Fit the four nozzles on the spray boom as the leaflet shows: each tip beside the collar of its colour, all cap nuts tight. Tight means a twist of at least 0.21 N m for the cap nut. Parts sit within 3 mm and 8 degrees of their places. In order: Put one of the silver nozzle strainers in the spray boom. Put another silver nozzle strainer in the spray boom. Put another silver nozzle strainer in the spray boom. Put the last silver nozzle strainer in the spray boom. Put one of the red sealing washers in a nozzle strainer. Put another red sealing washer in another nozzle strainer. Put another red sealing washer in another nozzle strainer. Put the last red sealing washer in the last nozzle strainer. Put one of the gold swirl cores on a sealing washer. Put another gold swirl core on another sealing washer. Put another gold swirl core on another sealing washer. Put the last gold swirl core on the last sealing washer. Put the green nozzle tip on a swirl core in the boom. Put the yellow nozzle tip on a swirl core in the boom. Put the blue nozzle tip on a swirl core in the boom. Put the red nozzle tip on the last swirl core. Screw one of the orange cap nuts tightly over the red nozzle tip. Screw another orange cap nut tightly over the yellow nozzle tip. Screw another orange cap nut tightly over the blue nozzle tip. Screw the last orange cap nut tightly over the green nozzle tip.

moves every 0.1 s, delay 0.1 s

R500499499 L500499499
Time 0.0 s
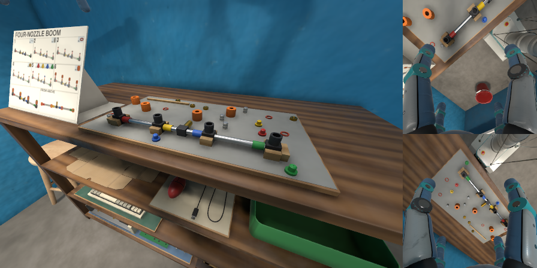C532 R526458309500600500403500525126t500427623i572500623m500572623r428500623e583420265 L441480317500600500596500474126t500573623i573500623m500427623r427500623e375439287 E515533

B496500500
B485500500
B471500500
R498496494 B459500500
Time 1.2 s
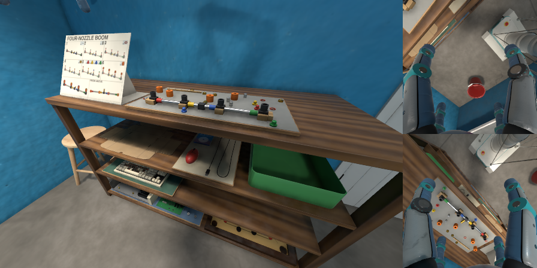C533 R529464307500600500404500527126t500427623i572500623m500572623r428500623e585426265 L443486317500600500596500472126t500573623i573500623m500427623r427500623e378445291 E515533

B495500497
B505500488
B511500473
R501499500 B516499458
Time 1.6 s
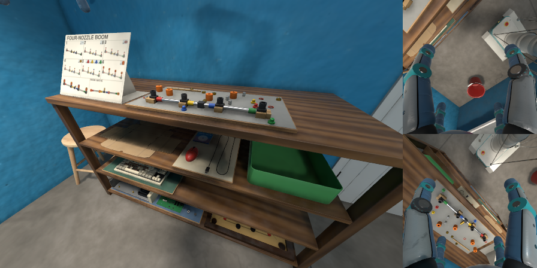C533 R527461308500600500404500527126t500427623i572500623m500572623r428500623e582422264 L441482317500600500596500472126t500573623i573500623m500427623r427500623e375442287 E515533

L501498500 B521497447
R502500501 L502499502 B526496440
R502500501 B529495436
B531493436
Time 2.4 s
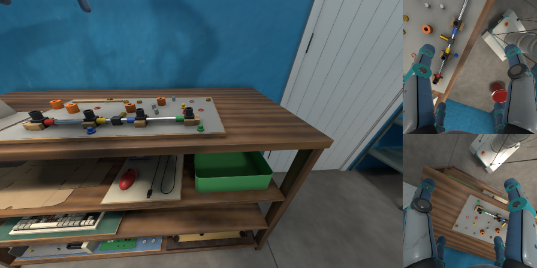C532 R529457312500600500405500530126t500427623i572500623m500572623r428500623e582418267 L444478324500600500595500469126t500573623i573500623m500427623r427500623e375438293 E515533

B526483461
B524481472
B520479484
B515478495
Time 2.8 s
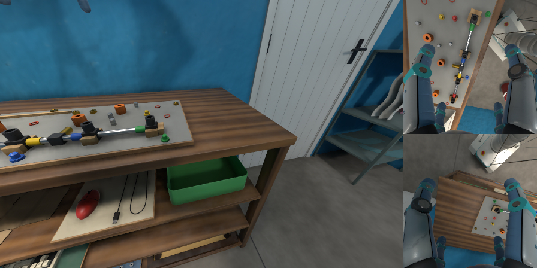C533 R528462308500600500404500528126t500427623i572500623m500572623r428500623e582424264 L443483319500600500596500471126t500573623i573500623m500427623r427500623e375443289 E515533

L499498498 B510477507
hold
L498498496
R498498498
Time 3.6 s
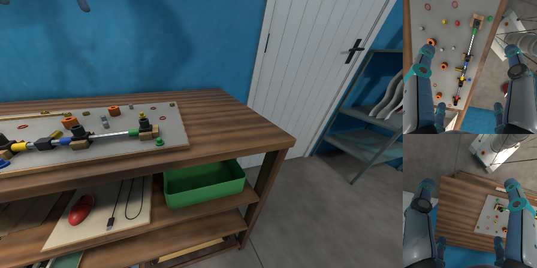C532 R530460306500600500403500526126t500427623i572500623m500572623r428500623e586421262 L444481314500600500596500473126t500573623i573500623m500427623r427500623e379441285 E515533

hold
hold
B500500500
E510496
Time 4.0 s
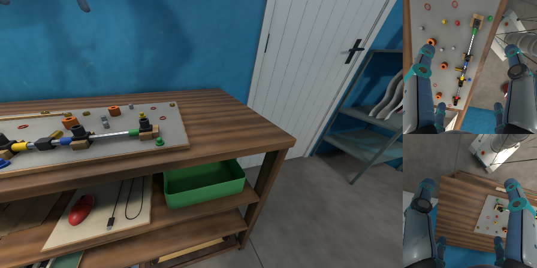C532 R526462308500600500403500526126t500427623i572500623m500572623r428500623e582423264 L441483316500600500596500473126t500573623i573500623m500427623r427500623e375443287 E515533

E535485
E568471
E594460
E602456
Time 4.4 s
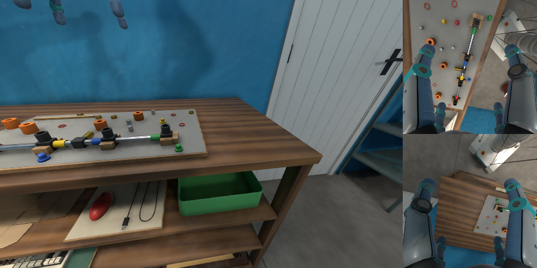C530 R540468304500600500407500537126t500427623i572500623m500572623r428500623e590429254 L456489323500600500592500462126t500573623i573500623m500427623r427500623e387449302 E525528

E590461
E560474
hold
hold
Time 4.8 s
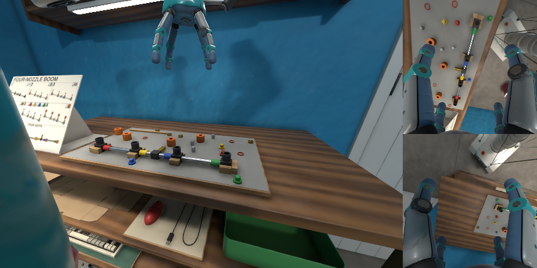C520 R565466280500600500427500568126t500427623i572500623m500572623r428500623e594427215 L493488327500600500573500431126t500573623i573500623m500427623r427500623e422447332 E546520

hold
hold
hold
hold
hold
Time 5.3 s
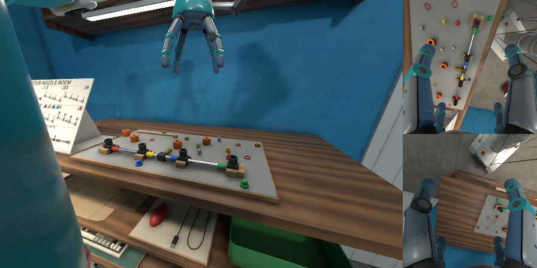C519 R567467277500600500430500571126t500427623i572500623m500572623r428500623e593428211 L498488327500600500570500428126t500573623i573500623m500427623r427500623e426448335 E547519

Li503500499r497500499
Li511500495r489500495
Li515500492r485500492
Li518500488r482500488
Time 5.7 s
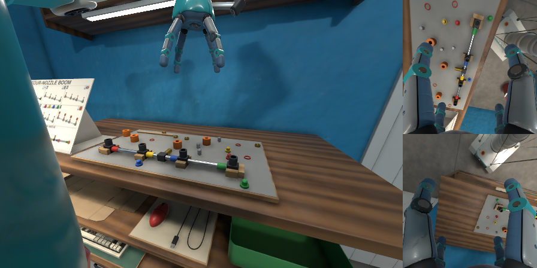C519 R567467277500600500430500571126t500427623i572500623m500572623r428500623e593428211 L498488327500600500570500428126t500573623i578500621m500427623r422500621e426448335 E547519

Li514500490r486500490
hold
Li506500495r494500495
hold
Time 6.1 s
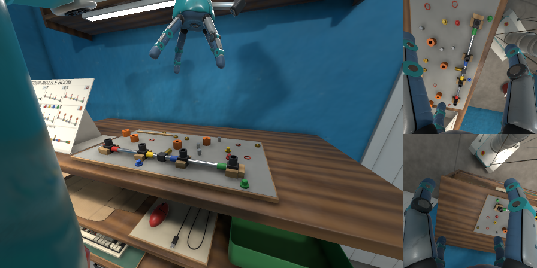C519 R567467277500600500430500571126t500427623i572500623m500572623r428500623e593428211 L498488327500600500570500428126t500573623i594500610m500427623r406500610e426448335 E547519

L499499501t500497500m500503500
L499500510500497500500t500488500m500512500
L499502521500493500500t500488500m500512500
L500508531500489500500t500489500m500511500
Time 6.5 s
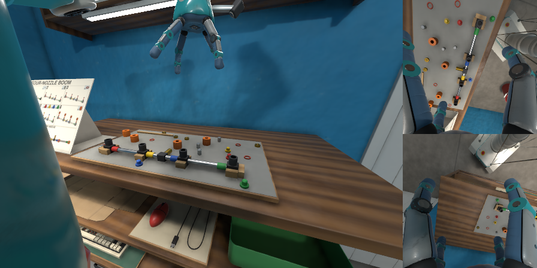C519 R567467277500600500430500571126t500427623i572500623m500572623r428500623e593428211 L497488330500600500572500430118t500566624i596500608m500434624r404500608e426448335 E547519

L500515537501486500500t500493500m500511500
L500522537501485500500t500494500m500511500
L499529533500485500500t500495500m500511500
L499534527500485500500t500495500m500511500
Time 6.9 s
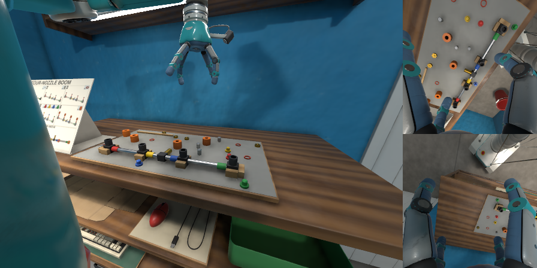C519 R567467277500600500430500571126t500427623i572500623m500572623r428500623e593428211 L498496345500600500585500447095t500556624i596500608m500447624r404500608e426451336 E547519

L499538521501485500500t500494500m500511497
L500540516501486500500t500493500m500511494
L500542513501486500500t500492499m500512490
L499542510501485500500t500492498m500512490e502510503
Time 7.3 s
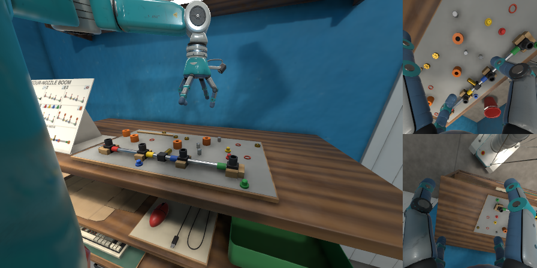C519 R567467277500600500430500571126t500427623i572500623m500572623r428500623e593428211 L498514354500600500594500466074t500549624i596500608m500461620r404500608e426457338 E547519

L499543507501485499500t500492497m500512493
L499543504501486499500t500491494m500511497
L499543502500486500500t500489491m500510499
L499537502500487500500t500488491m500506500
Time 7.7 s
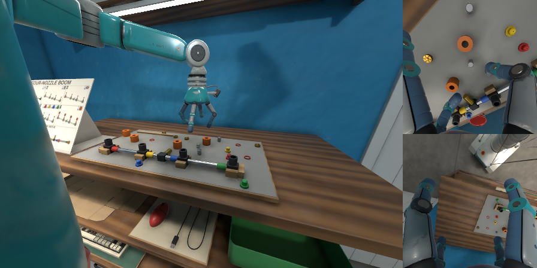C519 R567467277500600500430500571126t500427623i572500623m500572623r428500623e593428211 L497533357500600500599500488050t500538619i596500608m500474612r404500608e428462340 E547519

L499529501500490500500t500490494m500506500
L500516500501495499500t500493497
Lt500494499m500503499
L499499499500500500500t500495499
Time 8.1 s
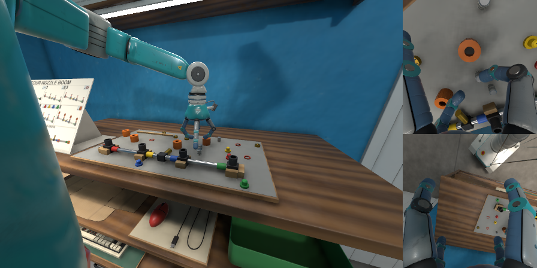C519 R567467277500600500430500571126t500427623i572500623m500572623r428500623e593428211 L498544358500600500600500500032t500526611i596500608m500481612r404500608e430468341 E547519

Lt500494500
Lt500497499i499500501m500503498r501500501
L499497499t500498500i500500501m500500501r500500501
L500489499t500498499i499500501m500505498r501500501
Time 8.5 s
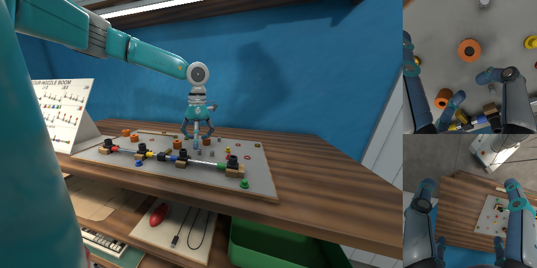C519 R567467277500600500430500571126t500427623i572500623m500572623r428500623e593428211 L498544358500600500600500500024t500520611i596500608m500482610r404500608e430468341 E547519

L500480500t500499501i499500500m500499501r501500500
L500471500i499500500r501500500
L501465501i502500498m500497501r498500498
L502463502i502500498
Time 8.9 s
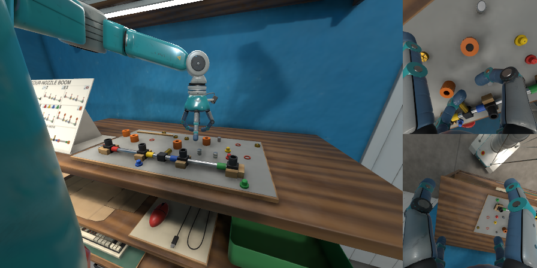C519 R567467277500600500430500571126t500427623i572500623m500572623r428500623e593428211 L498535358500600500600500500023t500519611i593500611m500483611r407500611e429465340 E547519

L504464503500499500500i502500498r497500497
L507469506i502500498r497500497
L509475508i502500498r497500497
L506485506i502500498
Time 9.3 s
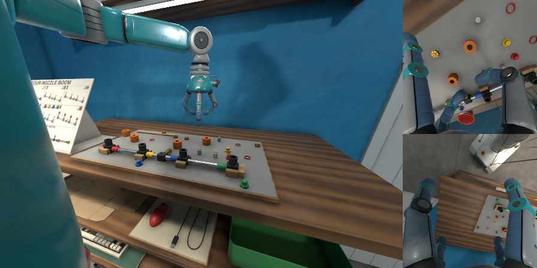C519 R567467277500600500430500571126t500427623i572500623m500572623r428500623e594428211 L500521360500600500600500501025t500519612i592500612m500481611r407500611e429461340 E547519

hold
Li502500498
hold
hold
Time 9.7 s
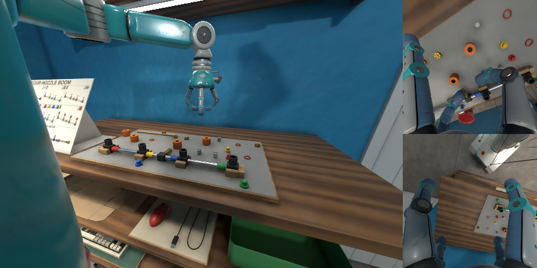C519 R567467277500600500430500571126t500427623i572500623m500572623r428500623e593428211 L501519361500600500600500501025t500519612i590500613m500481611r407500611e431460340 E547519

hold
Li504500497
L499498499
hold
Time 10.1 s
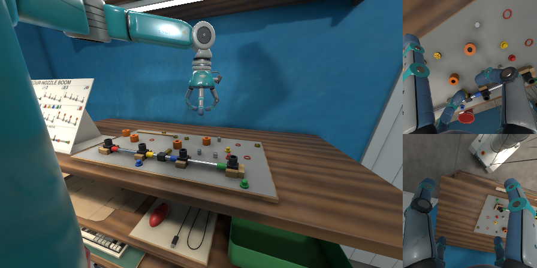C519 R567467277500600500430500571126t500427623i572500623m500572623r428500623e593428211 L501519361500600500600500501025t500519612i591500613m500481611r407500611e431460340 E547519

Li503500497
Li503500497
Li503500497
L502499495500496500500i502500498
